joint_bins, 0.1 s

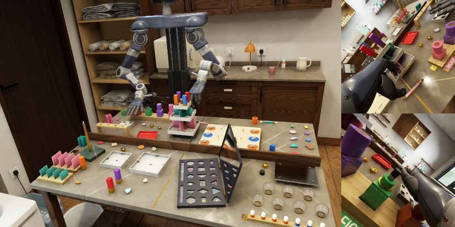R joints 62 31 -117 88 -41 -40 82, 511 -81 28, 47 5 -88, 87 18 47, 30, tips 56 103 74, 27 144 97, 4 153 102, -17 144 97, -40 123 85. L joints 81 33 -74 103 44 -74 -18, 464 300 132, 2 3 -100, -93 35 -1, 47, tips 15 -16 125, 24 -77 126, 6 -77 126, -10 -40 66, -22 -39 60. Torso joints 703. Base. Camera 1916 733 752, -85 -35 -40, -34 93 -9

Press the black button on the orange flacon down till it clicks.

126 133 128 136 140 121 120 79 128 128 128 128 128 128 128 128 128 128 128 128 128 128 128 129 128 128 129 128 128 128 124 128 128 128 128 128 128 128 128 128 128 128 128 128 128 128 128 128 128 128
